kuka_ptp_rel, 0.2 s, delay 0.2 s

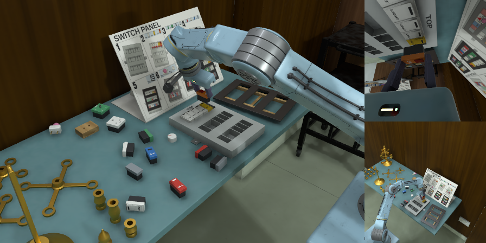R joints -30 60 -51 69 -1 78 58, 692 -3 925, -1 -40 -92, 100 -1 -1, 43. Torso joints 484. Camera 52 750 1475, 57 -60 -57, -73 -69 0

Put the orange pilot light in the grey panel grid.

PTP_REL {A1 0.17, A2 0.54, A3 0.31, A4 0.81, A5 0.95, A6 -1.90, A7 0.30}
GRIP(32.7)
